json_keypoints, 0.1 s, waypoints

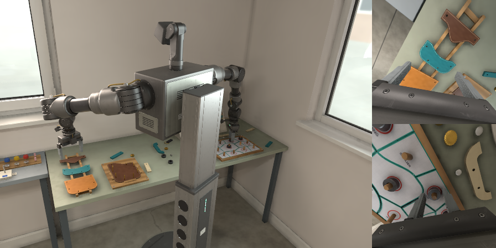R 104 -731 37, 0 0 -100, 75 -66 0, 42. L 577 258 132, 0 0 -100, 0 -100 0, 110. Base. Camera -768 973 970, 55 -73 -41, -78 -62 5
{"right": {"points": [104.2, -731.5, 156.6, 81.0, -711.2, 36.6, 127.5, -751.7, 36.6]}, "left": {"points": [577.5, 258.3, 251.9, 577.3, 193.3, 131.9, 577.3, 323.3, 132.0]}, "base": [0.0, 0.0, 0.000]}

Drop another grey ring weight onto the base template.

{"right": {"points": [110.2, -716.6, 189.4, 84.0, -693.1, 69.2, 137.7, -740.6, 69.5]}, "left": {"points": [577.5, 258.4, 252.3, 577.4, 193.3, 132.3, 577.4, 323.3, 132.2]}}
